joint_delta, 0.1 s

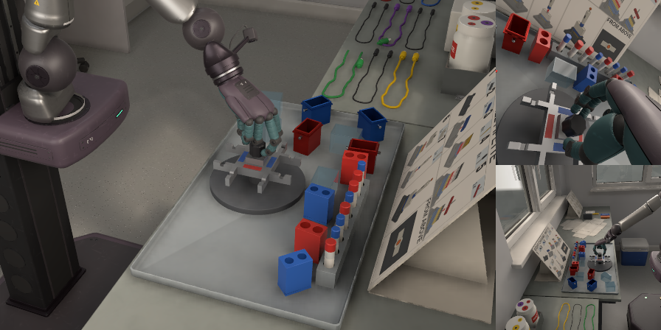R joints -12 13 -12 115 -28 20 43, 523 -8 101, -1 0 -100, 95 -31 -1, 36, tips 15 21 124, 24 72 125, 6 72 125, -10 40 66, -21 39 59. Torso joints 548. Base. Camera 882 -968 778, -30 76 -58, 93 36 -1

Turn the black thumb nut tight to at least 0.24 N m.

R734496704504721456110501t500500500i500500500m500500500r500500500l500500500 B500500500
